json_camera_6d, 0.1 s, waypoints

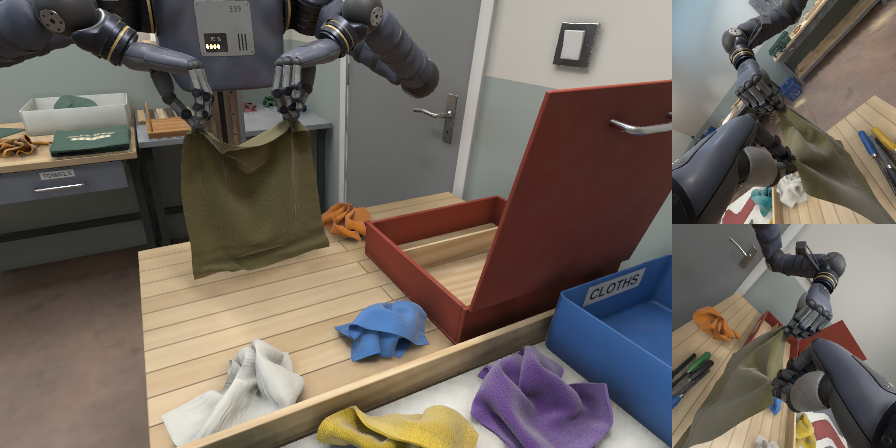R -228 -171 680, 28 87 40, 89 -40 23, 0, tips 15 41 124, 22 51 126, 4 48 126, -12 47 122, -28 49 109. L -82 -200 740, -16 96 22, 87 4 48, 0, tips 13 -41 125, 21 -51 126, 7 -51 126, -13 -47 122, -28 -49 110. Base. Camera 1304, 1 -89 -46
{"right": {"position": [-0.228, -0.171, 0.680], "rotation": [-0.363, -0.288, 0.886, 0.888, -0.396, 0.235], "gripper": 0.000, "thumb": [0.015, 0.041, 0.124], "index": [0.022, 0.051, 0.126], "middle": [0.004, 0.048, 0.126], "ring": [-0.012, 0.047, 0.122], "little": [-0.028, 0.049, 0.109]}, "left": {"position": [-0.082, -0.200, 0.740], "rotation": [-0.459, -0.266, 0.848, 0.874, 0.037, 0.485], "gripper": 0.000, "thumb": [0.013, -0.041, 0.125], "index": [0.021, -0.051, 0.126], "middle": [0.007, -0.051, 0.126], "ring": [-0.013, -0.047, 0.122], "little": [-0.028, -0.049, 0.110]}, "base": [0.000, 0.000, 0.000]}

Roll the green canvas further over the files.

{"right": {"position": [-0.228, -0.154, 0.687], "rotation": [-0.362, -0.310, 0.879, 0.888, -0.402, 0.224], "gripper": 0.000, "thumb": [0.020, 0.077, 0.104], "index": [0.018, 0.029, 0.115], "middle": [0.005, 0.037, 0.120], "ring": [-0.012, 0.047, 0.122], "little": [-0.028, 0.049, 0.109]}, "left": {"position": [-0.081, -0.184, 0.746], "rotation": [-0.463, -0.290, 0.838, 0.868, 0.045, 0.495], "gripper": 0.000, "thumb": [0.020, -0.079, 0.104], "index": [0.019, -0.027, 0.114], "middle": [0.005, -0.039, 0.119], "ring": [-0.013, -0.047, 0.122], "little": [-0.028, -0.050, 0.110]}, "base": [0.000, 0.000, 0.001]}
